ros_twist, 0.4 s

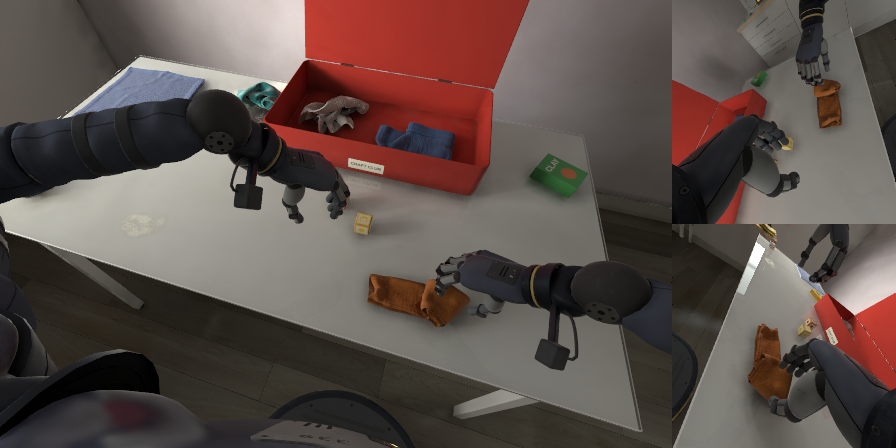R 382 -135 60, 3 9 -100, 40 91 10, 45, tips 15 17 124, 21 77 125, 4 77 125, -13 78 122, -27 80 109. L 427 135 161, 0 1 -100, -48 88 0, 44, tips 15 -17 124, 21 -77 125, 4 -76 125, -13 -77 121, -28 -79 109. Base. Head 15 55. Camera 120 18 600, 55 15 -82, 26 -97 0

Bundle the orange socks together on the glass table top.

right_twist: {linear: {x: -0.003, y: 0.008, z: -0.062}, angular: {x: 0.03, y: -0.02, z: -0.18}}
right_gripper: {position: 0.046}
right_thumb: {thumb_x: 0.000, thumb_y: 0.000, thumb_z: 0.000}
right_index: {index_x: 0.000, index_y: 0.000, index_z: 0.000}
right_middle: {middle_x: 0.000, middle_y: 0.000, middle_z: 0.000}
right_ring: {ring_x: 0.000, ring_y: 0.000, ring_z: 0.000}
right_little: {little_x: 0.000, little_y: 0.000, little_z: 0.000}
left_twist: {linear: {x: 0.000, y: 0.000, z: 0.000}, angular: {x: 0.00, y: 0.00, z: 0.00}}
left_gripper: {position: 0.044}
left_thumb: {thumb_x: 0.000, thumb_y: 0.000, thumb_z: 0.000}
left_index: {index_x: 0.000, index_y: 0.000, index_z: 0.000}
left_middle: {middle_x: 0.000, middle_y: 0.000, middle_z: 0.000}
left_ring: {ring_x: 0.000, ring_y: 0.000, ring_z: 0.000}
left_little: {little_x: 0.000, little_y: 0.000, little_z: 0.000}
cmd_vel: {linear: {x: 0.000, y: 0.000}, angular: {z: 0.000}}
head: {pan: 0.00, tilt: 0.00}
